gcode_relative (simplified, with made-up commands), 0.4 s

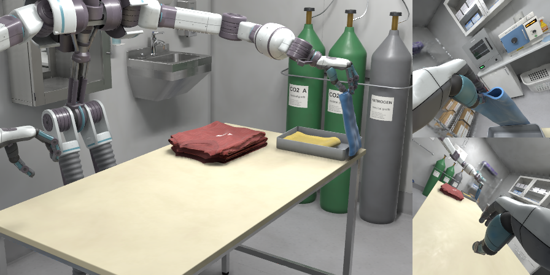R 576 -608 183, 18 47 -87, 30 81 50, 60, tips 21 18 153, 30 98 155, 6 98 155. L 942 559 267, 41 21 -89, -80 -39 -46, 0, tips 21 -45 153, 30 -65 156, 6 -64 154. Base. Camera 2035 -1505 764, -64 71 -29, 74 67 0

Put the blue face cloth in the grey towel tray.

T1 G91 G1 X0.0 Y0.0 Z0.0 A0.0 B0.0 C0.0 S60.0
T2 G91 G1 X-27.4 Y-3.0 Z-11.0 A0.1 B-0.3 C-0.7 S0.0
